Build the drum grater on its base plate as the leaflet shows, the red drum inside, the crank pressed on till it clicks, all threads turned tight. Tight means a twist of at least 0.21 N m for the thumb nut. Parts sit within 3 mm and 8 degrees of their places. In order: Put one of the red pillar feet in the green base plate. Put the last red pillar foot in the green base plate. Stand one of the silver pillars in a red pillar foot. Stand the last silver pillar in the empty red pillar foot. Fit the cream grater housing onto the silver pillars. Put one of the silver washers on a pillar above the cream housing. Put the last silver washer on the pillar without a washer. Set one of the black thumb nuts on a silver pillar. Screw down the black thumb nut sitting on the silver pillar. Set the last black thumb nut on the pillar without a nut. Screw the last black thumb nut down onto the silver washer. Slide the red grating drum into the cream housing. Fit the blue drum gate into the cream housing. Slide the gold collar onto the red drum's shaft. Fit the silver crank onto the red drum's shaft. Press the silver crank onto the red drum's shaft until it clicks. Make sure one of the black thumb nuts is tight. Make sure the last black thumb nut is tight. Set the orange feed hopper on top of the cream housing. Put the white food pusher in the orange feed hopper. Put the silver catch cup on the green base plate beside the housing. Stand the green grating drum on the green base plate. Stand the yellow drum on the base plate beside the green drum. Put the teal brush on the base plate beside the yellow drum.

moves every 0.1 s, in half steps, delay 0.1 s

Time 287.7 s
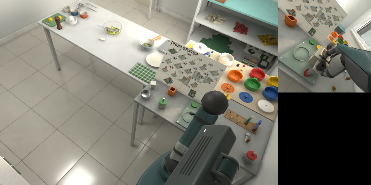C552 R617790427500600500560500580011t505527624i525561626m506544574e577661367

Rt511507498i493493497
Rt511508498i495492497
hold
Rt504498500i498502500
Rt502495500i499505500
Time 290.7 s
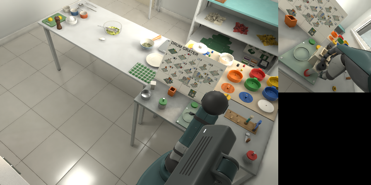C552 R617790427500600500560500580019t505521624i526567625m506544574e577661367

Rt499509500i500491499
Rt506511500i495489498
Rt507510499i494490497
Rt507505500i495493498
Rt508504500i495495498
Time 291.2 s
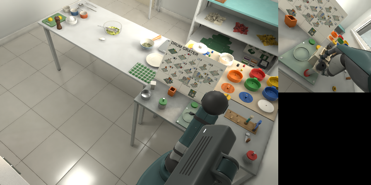C552 R617790427500600500560500580005t501531624i530558625m506544574e577661367

Rt509503499i494495497
Rt510504499i493495498
Rt511504498i493495497
Rt511505498i492494497
Rt511507498i493493497
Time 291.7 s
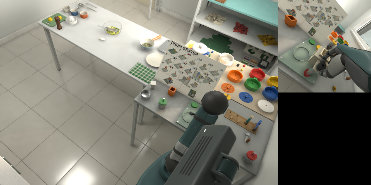C552 R617790427500600500560500580012t508526624i523562625m506544574e577661367

Rt510508498i495492498
Ri498492498
Rt504497500i499503500
Rt502495500i499505500
R500500500t500495500i500505500
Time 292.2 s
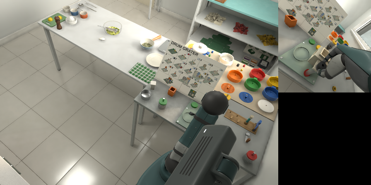C552 R617790427500600500560500580017t516523624i515565625m506544574e577661367

Rt493497500i506503500
Rt486502500i513498500
Rt483506500i516494500
Rt487508500i511492500
Rt496509500i504492499
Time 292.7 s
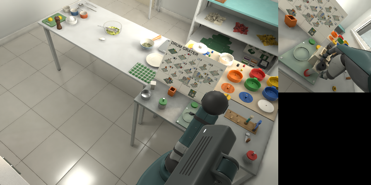C552 R617790427500600500560500580017t502522624i529565626m506544574e577661367

Rt504510499i497490498
Rt507511499i494490497
Rt508506500i495493498
Rt507504500i495494498
Rt508503499i494494498
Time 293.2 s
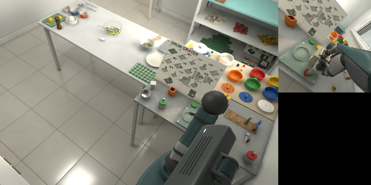C552 R617790427500600500560500580006t502530624i529558625m506544574e577661367

Rt509504499i493495498
Rt510504499i493495498
Rt511505498i493494497
Rt511506498i493493497
Rt510507498i494493497
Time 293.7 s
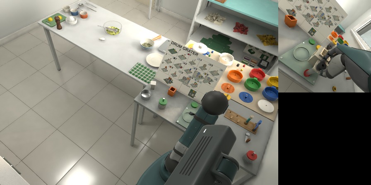C552 R617790427500600500560500580013t509525624i521563625m506544574e577661367

Rt509508498i497492498
Rt504498500i498502500
Rt503495500i499505500
Rt501495500i499505500
Rt496496500i504504500
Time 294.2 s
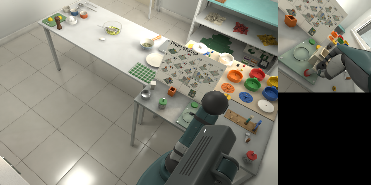C552 R617790427500600500560500580019t517521624i515566625m506544574e577661367

Rt488500500i510500500
Rt483505500i515495500
Rt484507500i514493500
Rt492508500i507492500
Rt501510500i499491499
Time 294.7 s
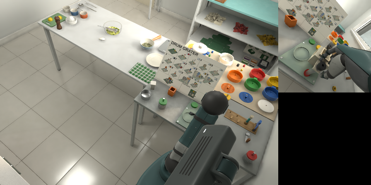C552 R617790427500600500560500580015t499524624i531563625m506544574e577661367

Rt507511500i495489498
Rt509508500i495492498
Rt507505500i495493498
Rt508504499i494494497
Rt509504499i494494497
